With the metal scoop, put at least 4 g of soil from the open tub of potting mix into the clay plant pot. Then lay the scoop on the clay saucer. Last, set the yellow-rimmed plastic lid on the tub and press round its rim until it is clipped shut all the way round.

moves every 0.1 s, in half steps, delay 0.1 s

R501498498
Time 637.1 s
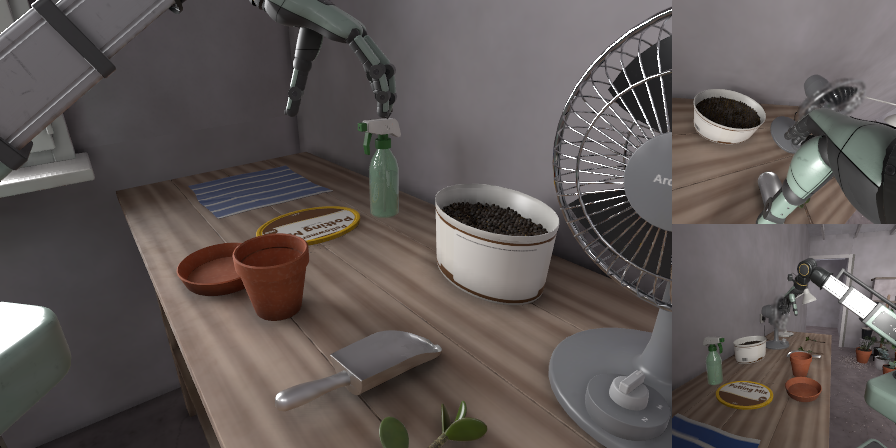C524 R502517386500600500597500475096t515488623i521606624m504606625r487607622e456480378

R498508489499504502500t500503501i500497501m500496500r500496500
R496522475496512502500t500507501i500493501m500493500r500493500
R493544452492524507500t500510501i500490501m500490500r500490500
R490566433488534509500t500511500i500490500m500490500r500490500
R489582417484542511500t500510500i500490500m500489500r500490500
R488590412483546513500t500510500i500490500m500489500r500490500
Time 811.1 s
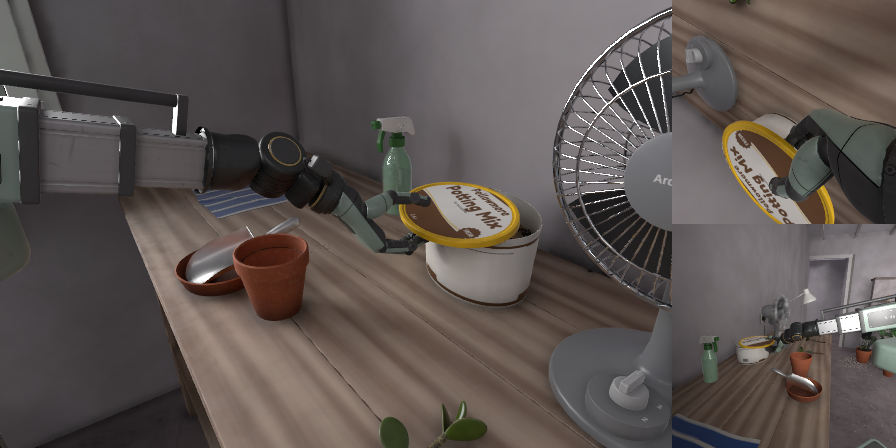C524 R531562399596498529510596475026t515526624i521567625m505567626r488568622e459531383

R500500497509512532500
R500500497511512538500
R495498496511512538500
R480498490509508532500
R464496488506506522500
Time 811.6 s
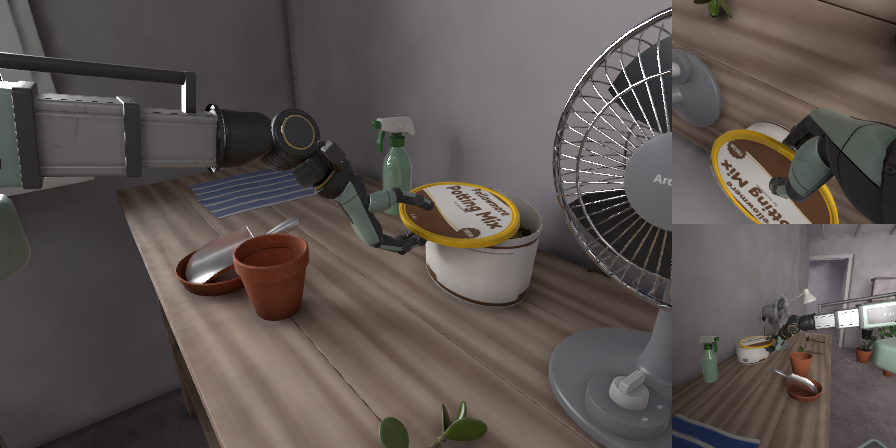C524 R531563399596519522485597482026t515526624i521567625m505567626r488568622e465522384

R452490497506506519500
R449484515508508523500
R458478536510510530500
R472476551511512536500
R497478545509508529500
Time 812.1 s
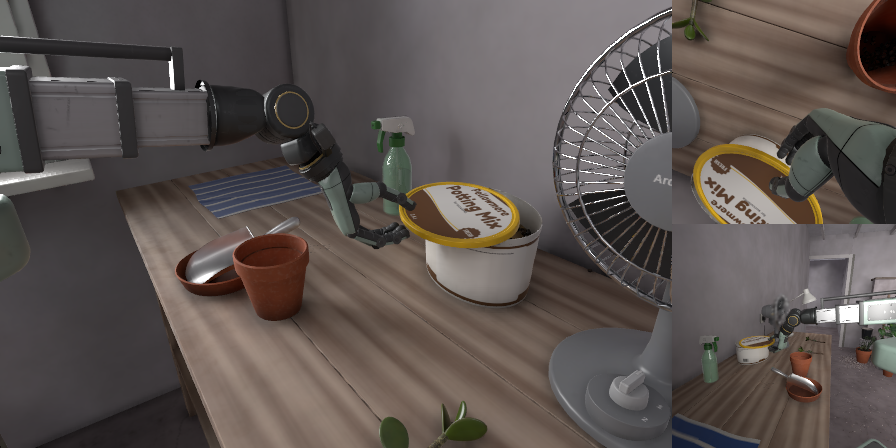C524 R523562400593532518470595488026t515526624i521568625m505567626r488568622e462516385

R520486530
R535492513
R538496506
R536498505
R535498503
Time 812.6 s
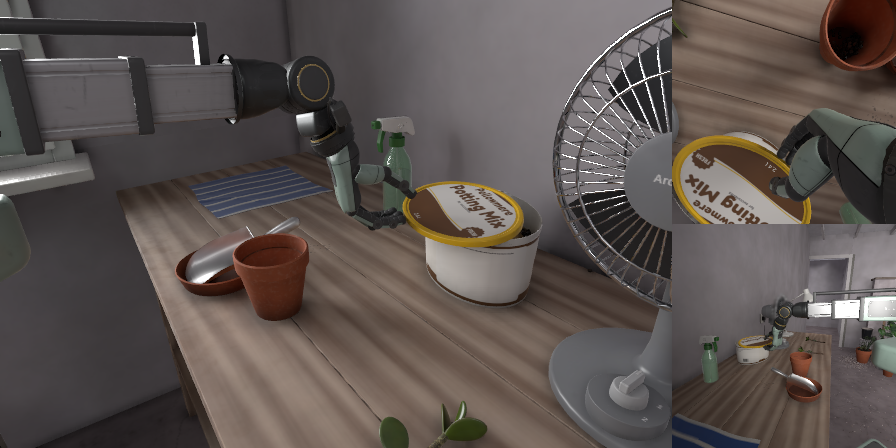C524 R525560406589542516458591492026t515526624i521567625m505567626r488568622e469511390

R535498503
R533498502
R529498501
R523498502
R514498501
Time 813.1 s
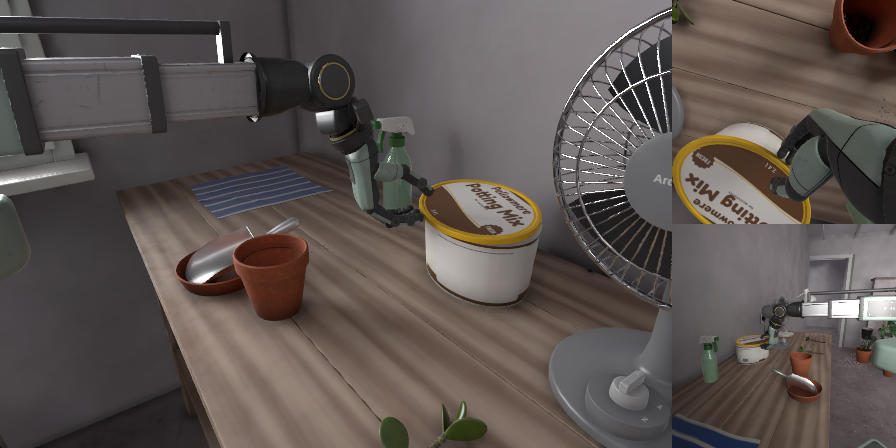C524 R532559407589542517458591492026t515526624i521567625m505567626r488568622e477511392

hold
hold
R488474496t500502500m499497499r500498500
R477452498499502504500t500505500i500496500m499494499r500495500
R490442517498508526500m500499499
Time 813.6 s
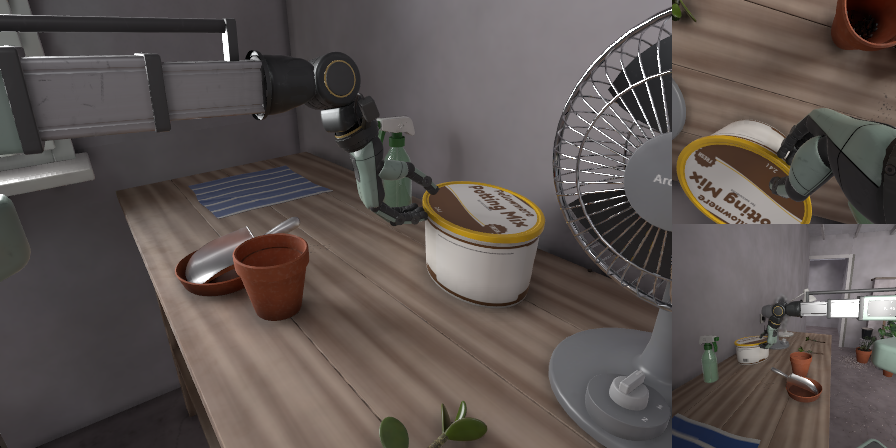C524 R532557407589543516458590492023t515528624i521567625m504564625r488566622e476509392

R518450540495514551500t500504500i500496500m500502500r500495500
R548466563494520572500t500504500i500496500r500495500
R564480572493522580500i500496500r500495500
R573500569493520574500t499504500i500496500r500495500
R576520559494516562500t499504500i500496500r500495500
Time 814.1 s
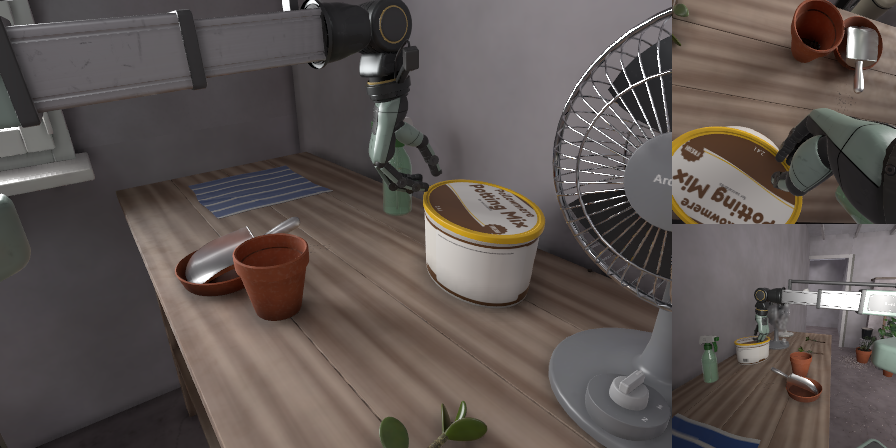C524 R537551416568573506427569496015t516533624i521561625m504566625r488558622e496497403

R563540539495512541500t500504500i500496500r500495500
R543554519499506522500t500504500i500495500r500495500
R521556505t500504500i500495500
R510554500t500504500i500495500
R513552500t500504500i500496500
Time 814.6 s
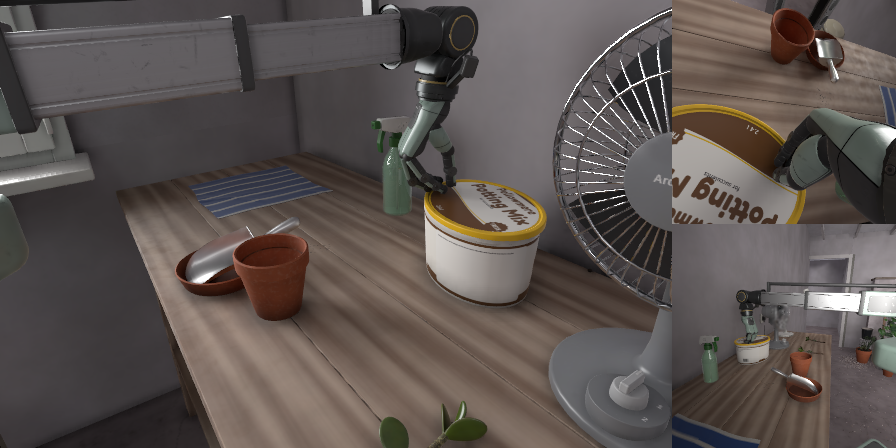C524 R544558423549587501413549500000t515539624i521550624m504555620r488551622e522501414

R517542500t500504499i500501500m500509505r500502500
R524510501t501507498i500502501m500510506r500501500
R536480502496500492500m500510507
R562474506497502488500
R583476509499500482500
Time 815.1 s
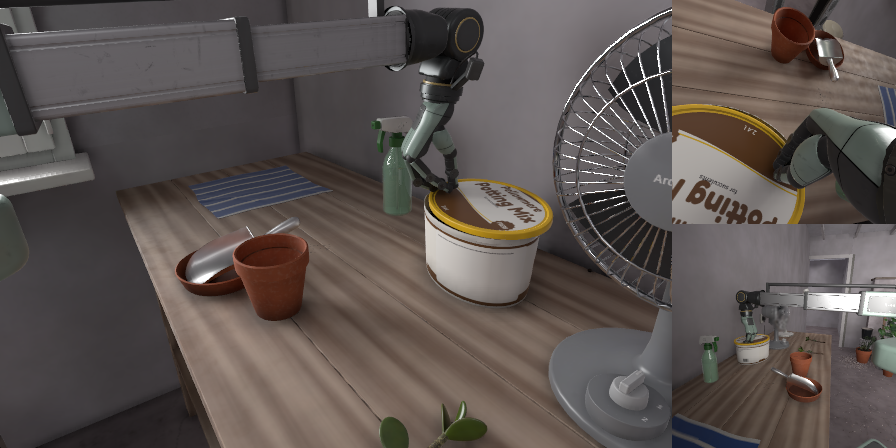C524 R548557423550587501413550499000t514541624i521551625m504559624r488552622e525499414

R600486512499500477500i500498499r500499500
R604498510500500480500
R580518507499500484500
R548534503500500490500
R518544499
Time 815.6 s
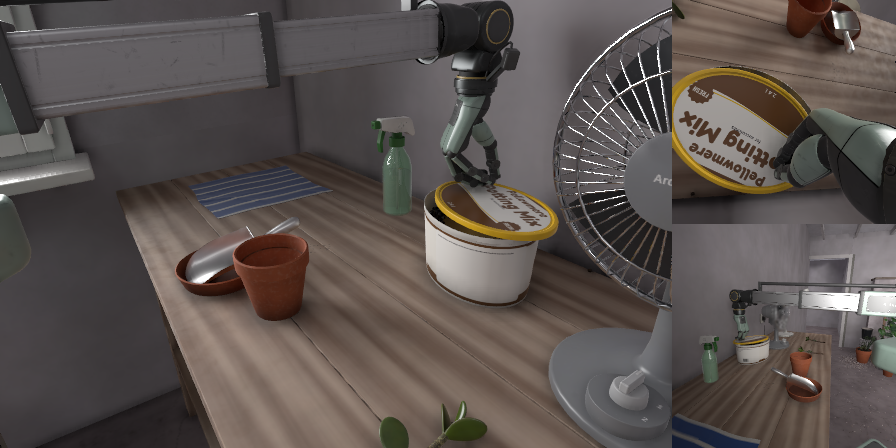C524 R565557425559581500419559499000t514541624i521551625m504559624r488551622e535499417

R508550499
R508546499t501505499
hold
R510536500i500499500m499515507
Rm499515507
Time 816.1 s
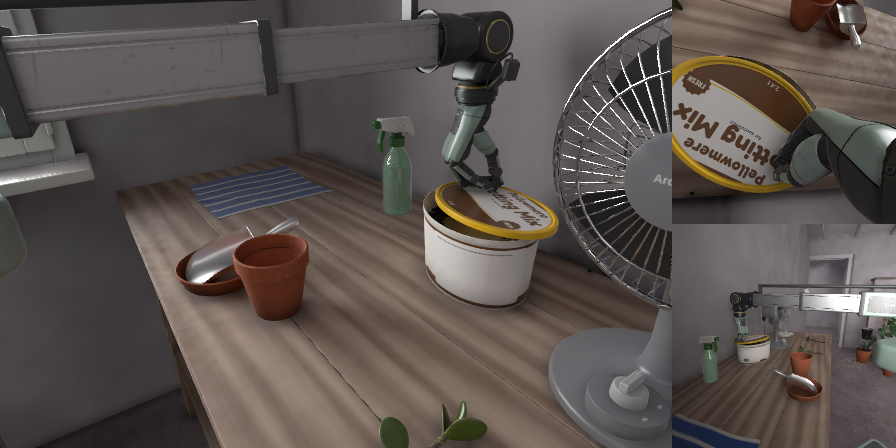C524 R565559425559580501420559500000t515539625i521549624m505545617r488551622e536503417

hold
R512534504
hold
Ri500501501
hold
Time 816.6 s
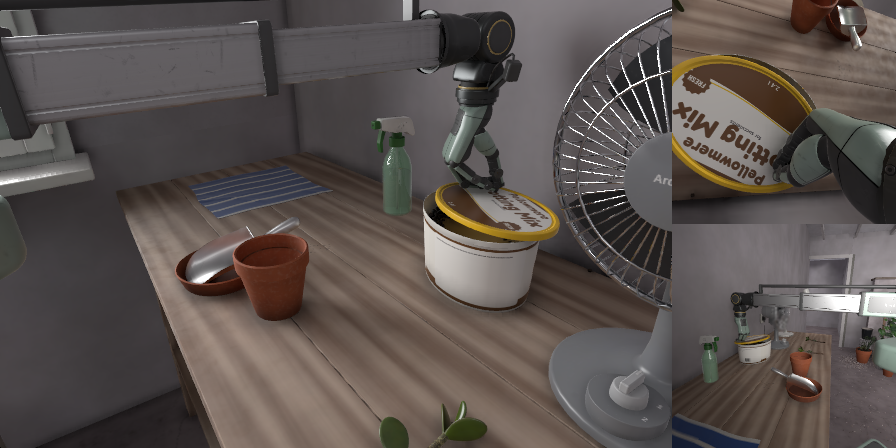C524 R565560424559581501419559500000t515539625i521548624m505545617r488550621e536503416

hold
R513500502t500508497i500503500m499515508
R516472492498500499500
R519466461499502502500t500507497
R514470423498502506500i500499500
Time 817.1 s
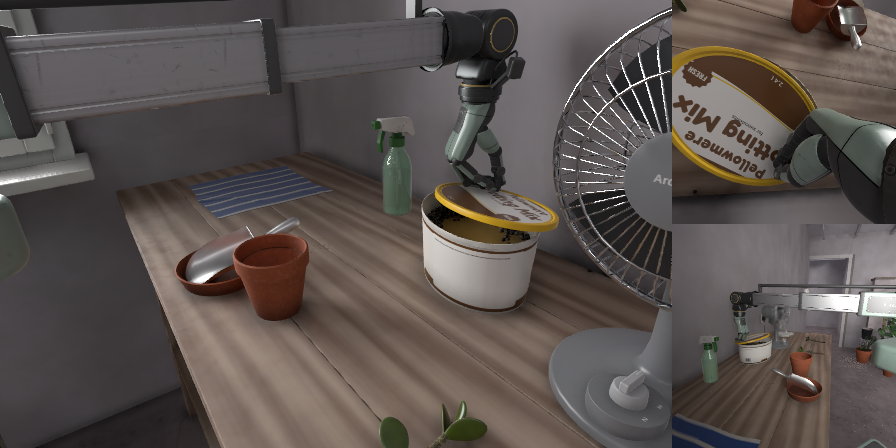C524 R566558424559581501419559499000t514542624i521551625m504553622r488551622e536502416

R513480395498502509500
R514490383500500510500
R515496382500500513500
R517502386500500513500
R513514408500500510500
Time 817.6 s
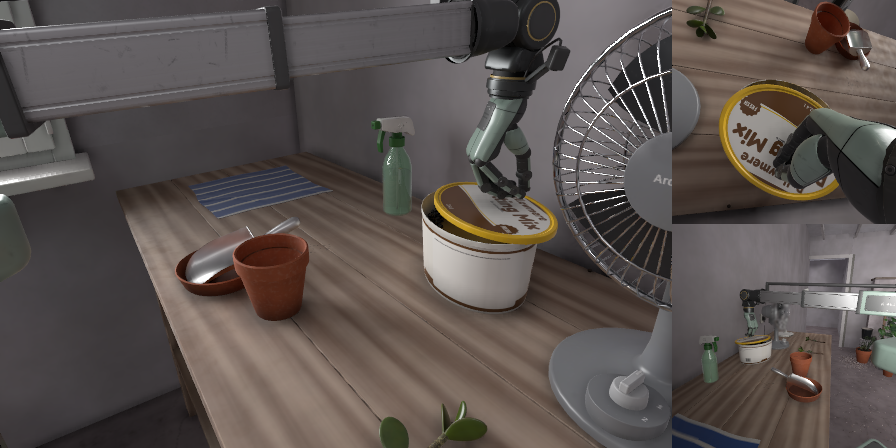C524 R569555404553585500415553499000t514542623i522552626m504560625r488551622e541498400

R509530437500500507500
R503542465
R502542484
R503536492
R505528494t501504499
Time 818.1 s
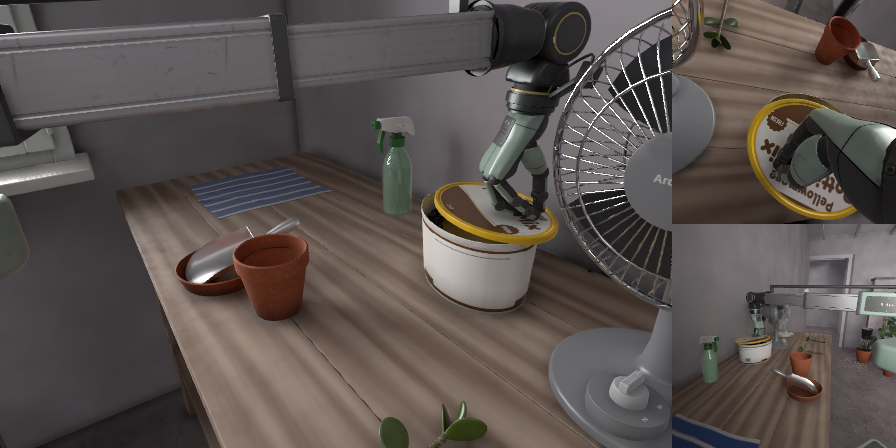C524 R569559394550587501413550500000t514541624i521549625m504551621r488551622e545501389

R503500492
R494474491
R467468488
R430472488
R401482486
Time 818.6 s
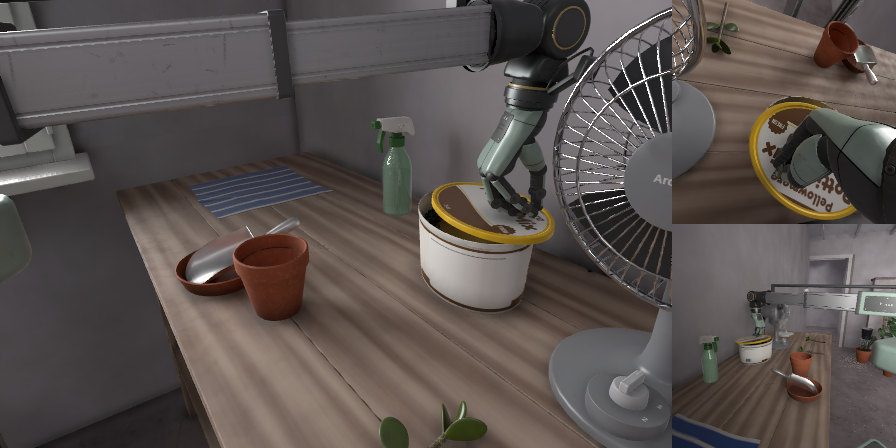C524 R567557393549587501413549500000t514542624i522551626m504559625r488551622e543499388

R396496486
R420516488
R446532492
R474542495
R490542497
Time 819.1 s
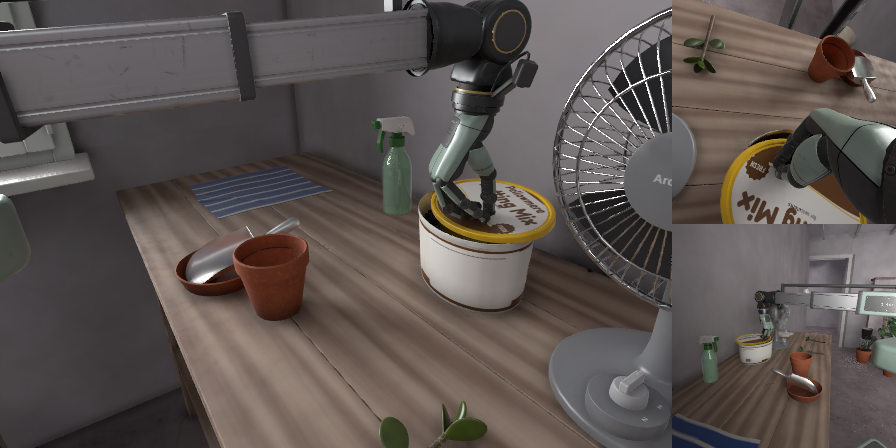C524 R550558391550586500414550499000t513542624i521550625m504555623r488551622e526500386

R498538499
hold
Rt504514496i501503501m500508504
Rt506530487i500495497m500505502
Rt509544475i499487492m500501500
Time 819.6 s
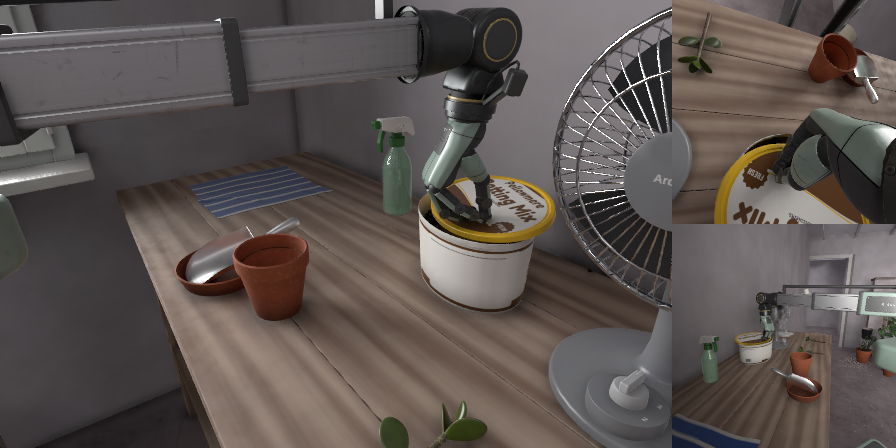C524 R549559391551586501414551500000t512538625i521543622m505549620r488549620e524502386

Rt509545474i498486492m500501501
hold
hold
R506510499t510542475i499484491
R506490499
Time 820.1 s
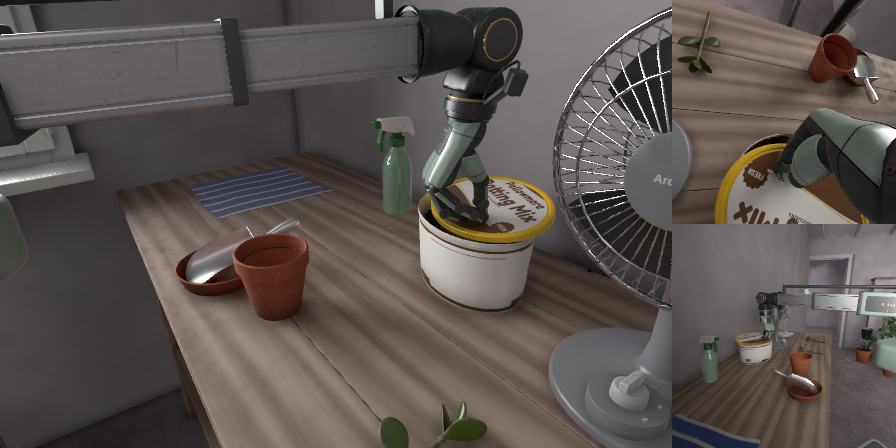C524 R549559391551586501414551500000t511542624i520542622m504549620r488549621e524502386

R504470498
R502454497t510539477
R500456497
R500472497t510535478
R500490497m501493498
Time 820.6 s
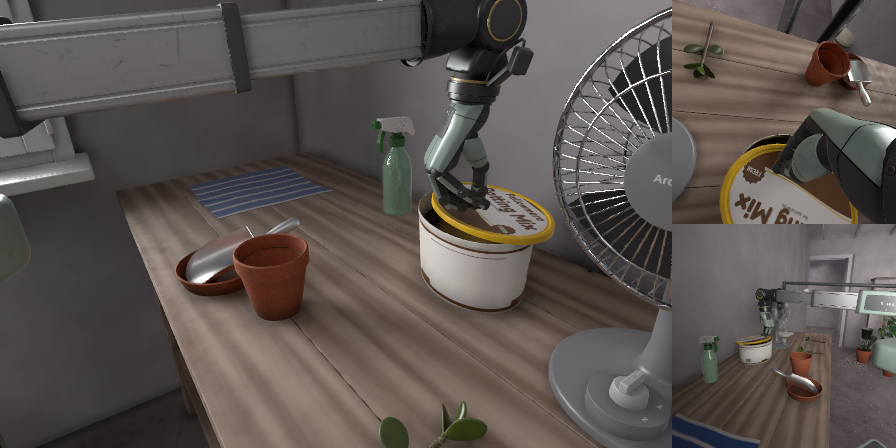C524 R549553391550587500413550499000t511549622i520543623m504555622r488551622e524497386

hold
hold
R511498506m500493498
R523500517t507523486i500492495m500497499r500503500
R541500532t504500497i502510502m499504502r500508500
R554502542t504484501i502518503m499508503r500511500
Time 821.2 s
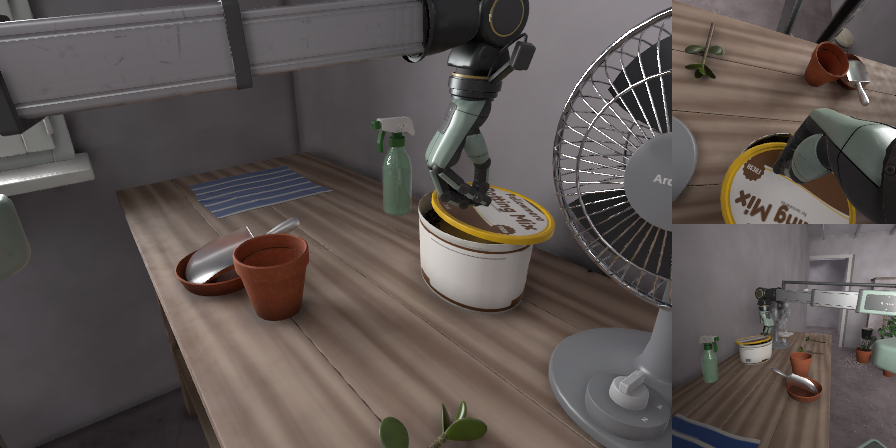C524 R550553391550587500413550499000t510548622i519544623m504556622r488552622e525496386

R563502549t505482502i504518504m499507503r500509500
R566502551i503515503
R566502551
R563504549i500502500m501500500
R547508537t501500501
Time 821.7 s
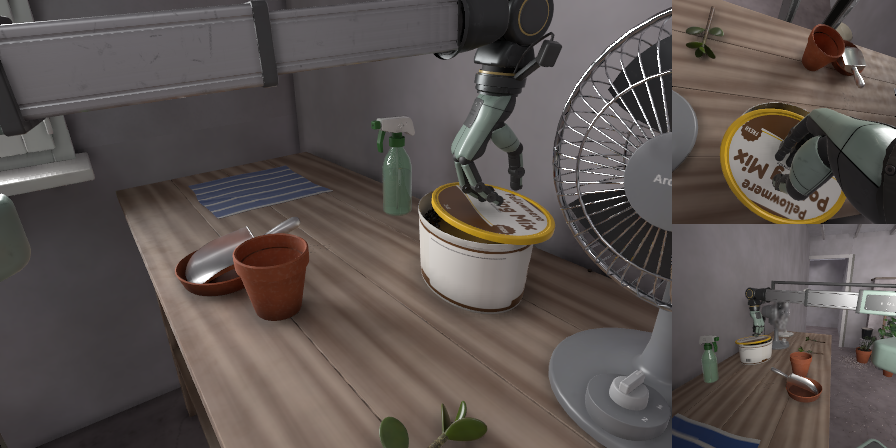C524 R562553401550587500413550499019t513530623i523563626m503564626r488563622e537496396

R531512523i499500500
R513510510
hold
Rt501500500i499499499
hold
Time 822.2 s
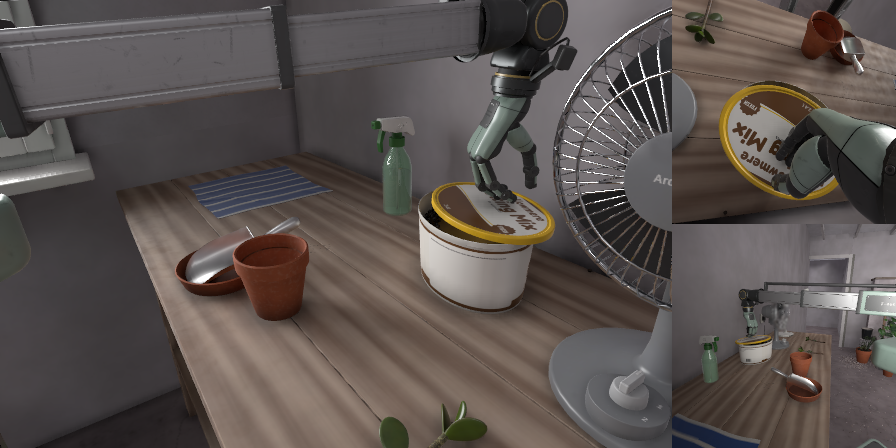C524 R569555406550587500413550499019t514530624i522564626m504564626r488563622e544498401

Rm500499500
hold
R500500497
R500502497
R500504497
R501506498
R501506498
R501506498
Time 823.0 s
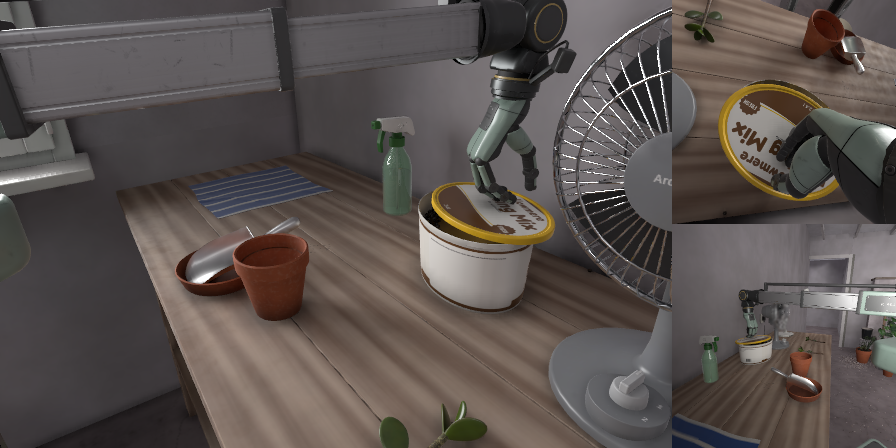C524 R569556407550587500413550499018t515530624i521563625m504563626r488563622e544499401

R500504497
R500504497
R500506497
R500508497m500501500
R501498498
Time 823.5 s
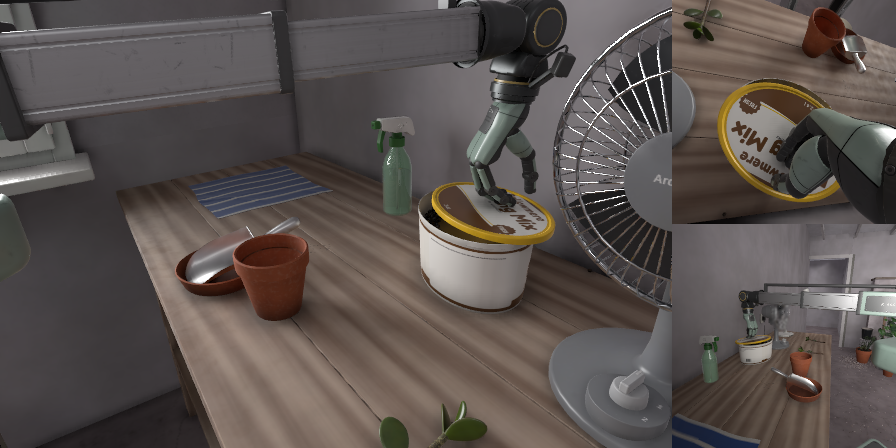C524 R568557407550587500413550499017t515530624i521563625m504562625r488563622e544500401

hold
Ri500501501m500504501
hold
Rm500503501
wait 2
R498500496
R495500496m499503501
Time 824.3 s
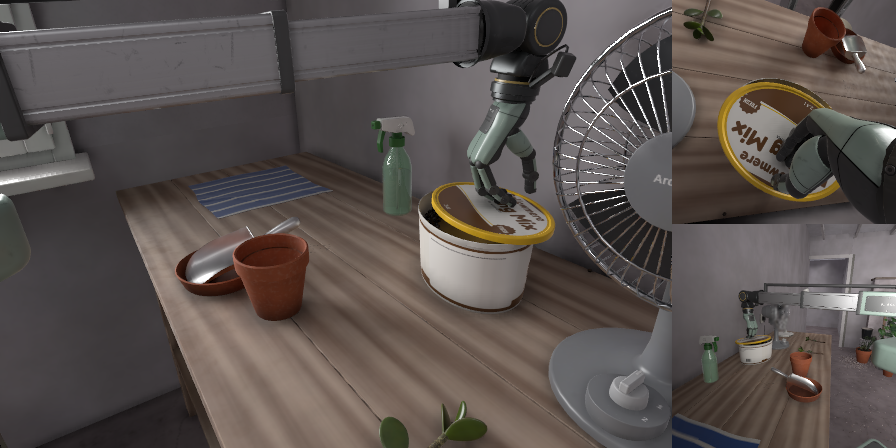C524 R569557407550587500413550499018t515530624i521563626m504563625r488563622e544499401

R491500496
R485500497
R481500496
R481500496m500504501
R481500496i500501499
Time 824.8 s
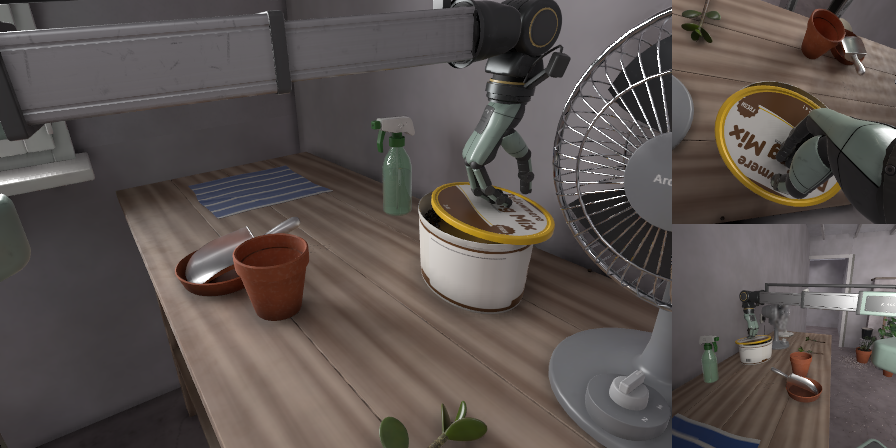C524 R566557406550587500413550500017t515530624i521563626m503562625r488563622e542499400

R482500497
R485500497i500501500
R488500496m500505502
Rm501506502
R495502496
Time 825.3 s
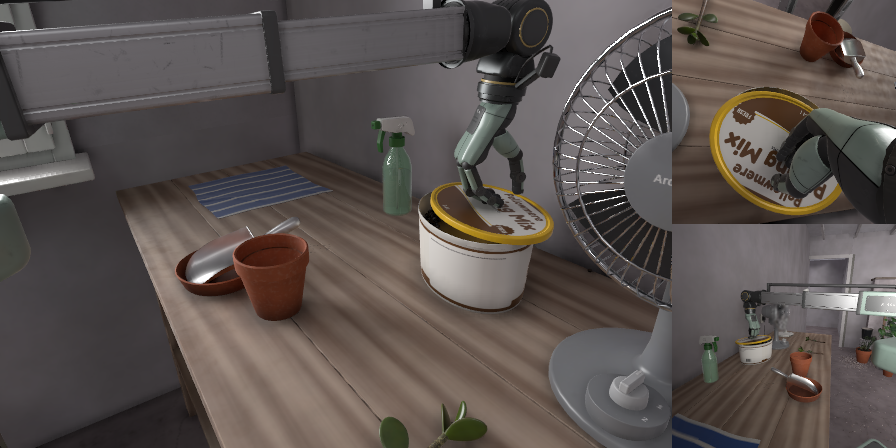C524 R563557406550587500413550500017t515530624i521563625m504562625r488563622e539499400

hold
Rm500506502
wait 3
Rm499506502
R501500498t500497500i500503500m499510501r500504500
R501494498t500493500i500508500m499515501r500507500
R501484498t500491500i500512500m500520501r500510500
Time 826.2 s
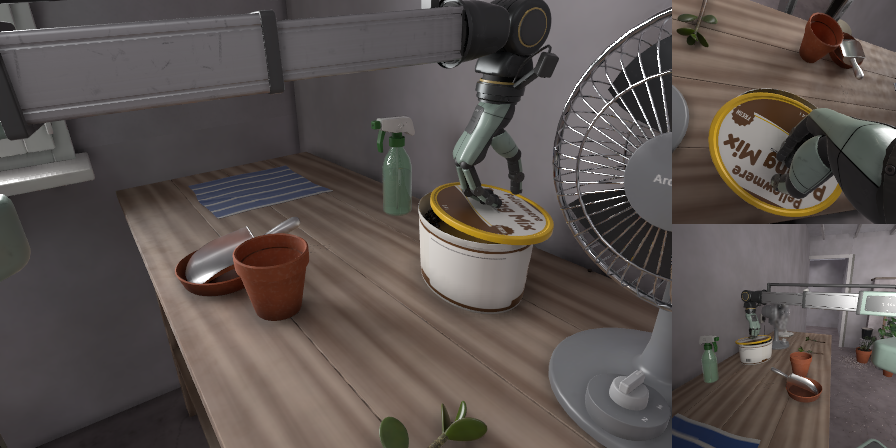C524 R563557406550587500413550500019t515529624i521564625m504563625r488564622e539499400

R500474497t500489500i500515500m500523500r500511500
R504468498500500497500t500489500i500515500m500524499r500511500
R514470498501500496500t500489500m500521498r500511500
R527476500500500493500t500489500i500507500m500512499r500510500
R534482501500500493500t500491500i500505500m500499501r500508500
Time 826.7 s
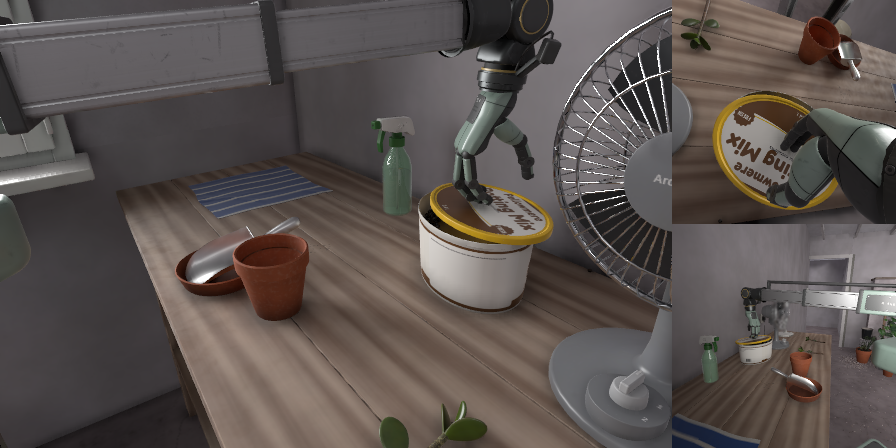C524 R564552406551586500414551500063t515512624i521584625m504596624r488583622e539495400

R539488501500500493500m500493501
R539492501500500493500m500492501
R534496501500500493500
R524502501
R514508498
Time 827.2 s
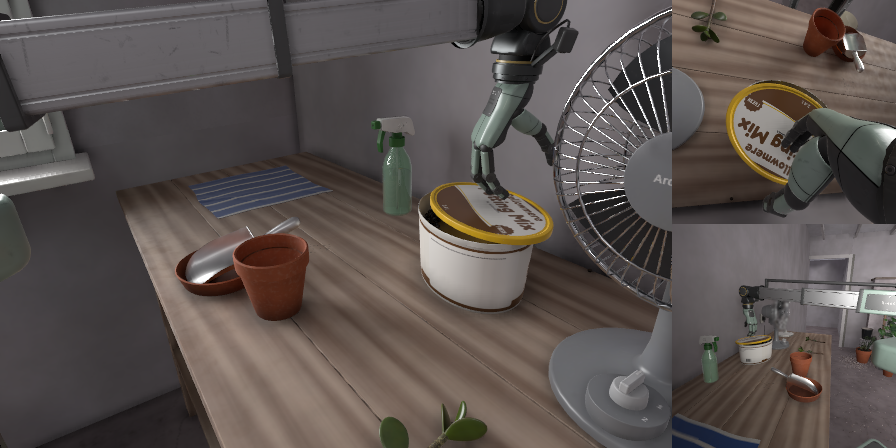C524 R572550407555583500417555500069t515505624i521589625m504589625r488589622e544494401

R507512498
R502512497
R500510497
R498510499
R498508499
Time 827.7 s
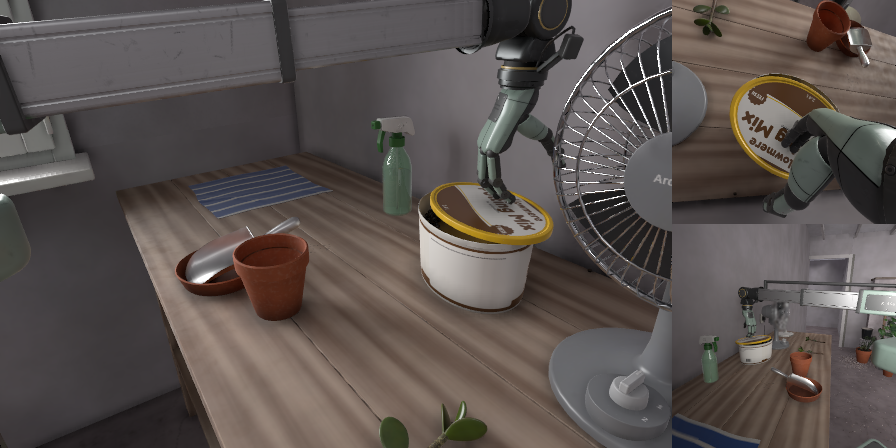C524 R573553407556583500417556500069t515505624i521589625m504589625r488589622e545496401

R500508497
hold
R500504497
hold
Ri501502500
hold
Ri501503500
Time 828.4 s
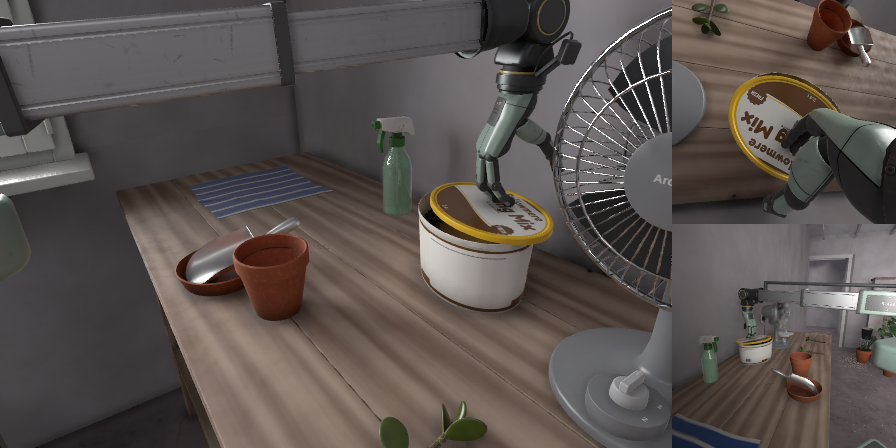C524 R573554407555583500417555500068t515505624i521587625m504589625r488589622e545497401

hold
Ri500504500m500501500
R500502497
R498502496
R492502497i500505500
R488502496
R484502495i501506500
R482500494i501507500m500502501
R481500496i501508500
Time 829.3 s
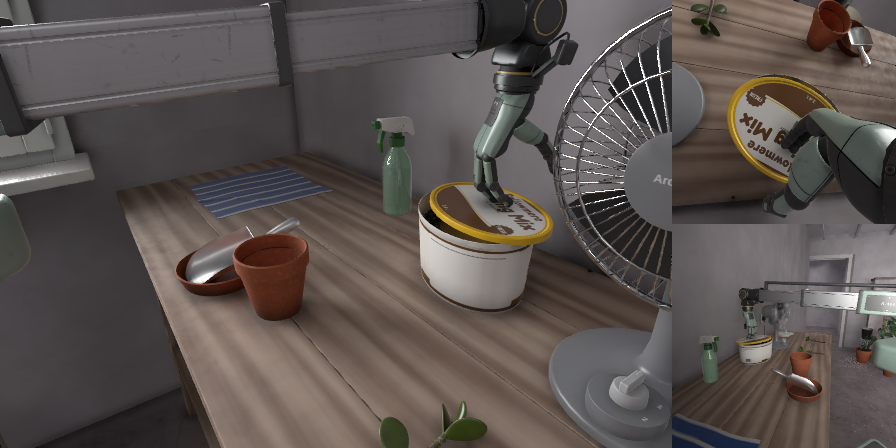C524 R571554406556583500417556500067t515505624i521586625m504588625r488589622e542497400

R481500496i500509500
R484502495
R487502498i500510499m501503500
R492504497
R494504498i500511499
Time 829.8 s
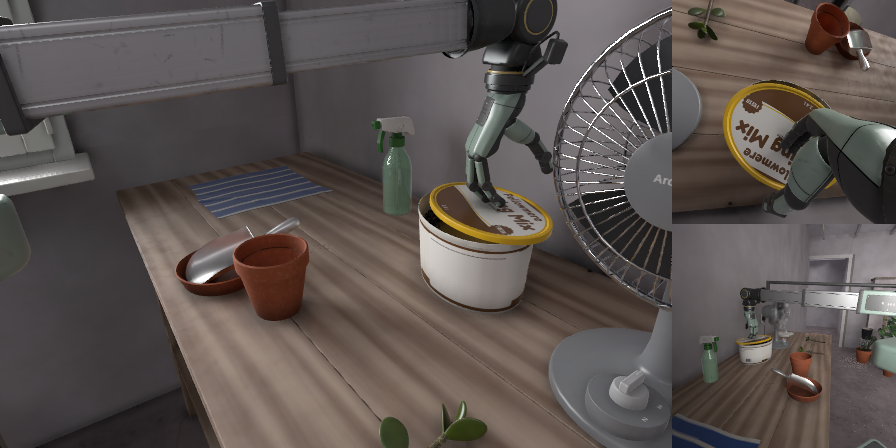C524 R568553406556583500417556499067t515505624i521586626m504588626r488589622e540496400

R497504498m500503500
hold
Ri501511498m499502500
Ri501511498
Ri501511498
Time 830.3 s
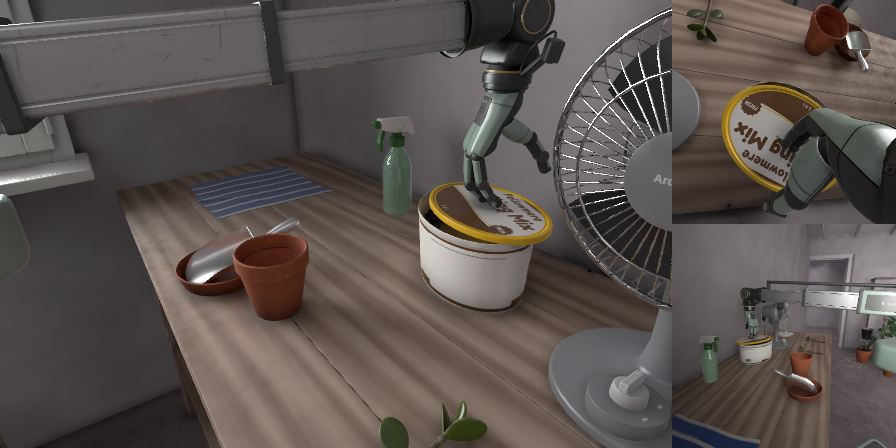C524 R568553406555583500417555499069t515505624i521588626m504590626r488589622e540496400

hold
Ri500510499
Rm500501500
R501502498t500497500i500513498m500503499r500503500
R501490498t500494500i500517497m500507499r500507500
R498476499500506497500t500492500i500521497m500510499r500508500
R493462500501524496500i500520497m500508500
R486460502500548493500m500501501
